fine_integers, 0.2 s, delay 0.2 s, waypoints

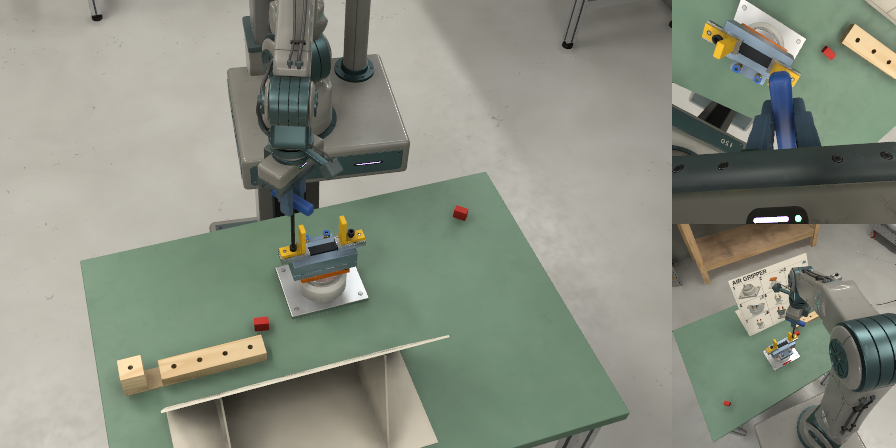R 435 -66 252, 0 0 -100, 66 -75 0, 17. Base. Camera 1357 -195 1292, -63 14 -76, 19 98 3
43456,-6631,25154,-29352,-11126,42,1743,0,0,0

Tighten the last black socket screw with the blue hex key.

43454,-6636,27154,-29399,-10996,39,0,-7,3,-6
